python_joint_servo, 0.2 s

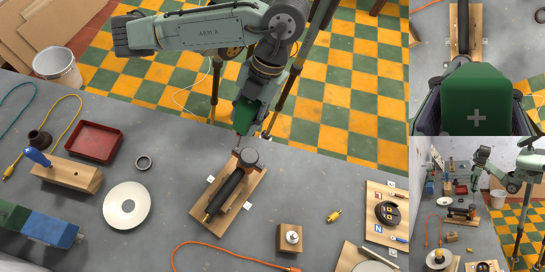R joints 8 117 -52 110 115 -115 103, 462 296 298, 25 5 -97, 18 -98 0, 42. Torso joints 604. Base. Camera 750 466 824, -32 -34 -89, -74 68 0
arm.servo_j([0.134, 2.038, -0.910, 1.919, 2.011, -2.010, 1.801])
arm.gripper.move(0.042)
torso.move(0.604)
base.move(0.000, 0.000, 0.000)

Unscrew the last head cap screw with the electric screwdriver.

arm.servo_j([0.141, 2.021, -0.916, 1.950, 1.999, -1.992, 1.813])
arm.gripper.move(0.032)
